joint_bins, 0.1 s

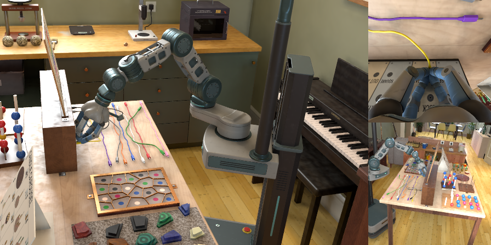R joints 27 -73 29 91 11 32 -33, 624 279 84, 43 22 -88, 24 91 34, 0, tips 0 -11 160, 12 0 159, 0 9 157, -10 0 158. Torso joints 554. Base. Camera 37 1670 925, 12 -88 -45, -98 -17 7

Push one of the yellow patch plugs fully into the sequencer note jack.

128 128 128 128 128 128 128 0 128 129 128 127 128 127 128 126 127 129 128 127 128 128 128 128
